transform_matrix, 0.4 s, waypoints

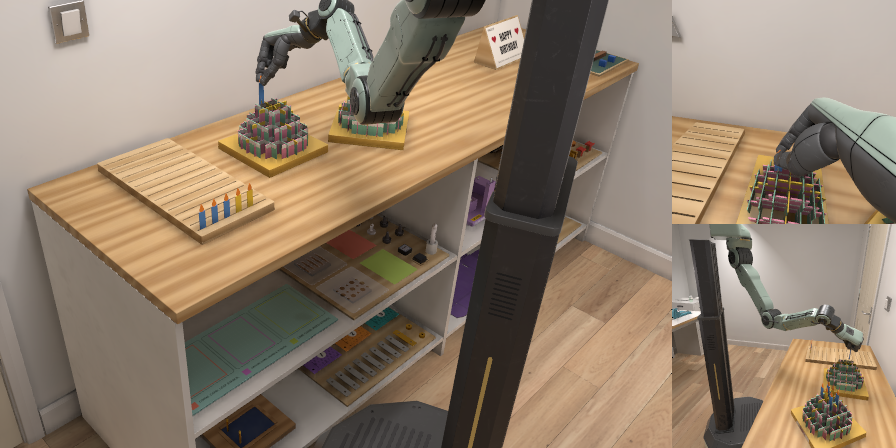R 618 -422 215, 28 42 -86, 85 -53 1, 0, tips 20 47 149, 22 64 150, 8 53 81, -13 50 72. Base. Camera -168 1098 914, 29 -78 -56, -93 -37 4
matrix: 0.456 0.846 0.276 0.618 0.732 -0.533 0.424 -0.422 0.506 0.009 -0.863 0.215; gripper: 0.000; thumb: 0.020 0.047 0.149; index: 0.022 0.064 0.150; middle: 0.008 0.053 0.081; ring: -0.013 0.050 0.072
base: 0.000 0.000 0.000

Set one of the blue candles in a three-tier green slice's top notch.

matrix: 0.459 0.844 0.280 0.617 0.733 -0.537 0.418 -0.420 0.503 0.013 -0.864 0.212; thumb: 0.021 0.052 0.147; index: 0.023 0.058 0.149; ring: -0.013 0.050 0.071
